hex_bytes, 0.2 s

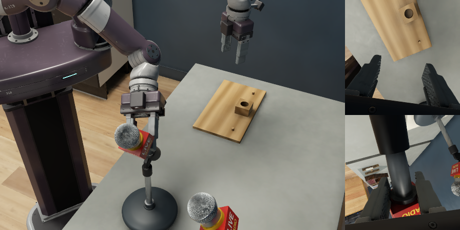R -72 646 638, -1 53 -85, 97 -21 -14, 40. L 184 651 1035, -1 100 1, 48 1 -88, 65. Base. Camera 921, 0 66 75, 100 0 0

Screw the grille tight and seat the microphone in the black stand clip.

8897FF803800800800AEB8008008008008008004DA800800800
